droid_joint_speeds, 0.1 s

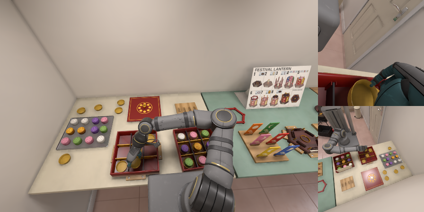R joints 35 81 81 123 -52 54 -63, 254 255 70, -3 3 -100, -70 72 4, 34, tips 13 7 104, 12 71 105, 5 36 57. Torso joints 582. Base. Head -5 48. Camera 19 152 733, 67 -5 -74, -8 -100 0

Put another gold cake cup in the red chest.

[-0.08, 0.11, -0.24, -0.06, -0.16, -0.14, -0.07, 0.77, 0.000, 0.000, 0.000, 0.000, 0.000, 0.000, 0.000, 0.000, 0.000, -0.017, 0.000, 0.000, 0.00, 0.00, 0.00]
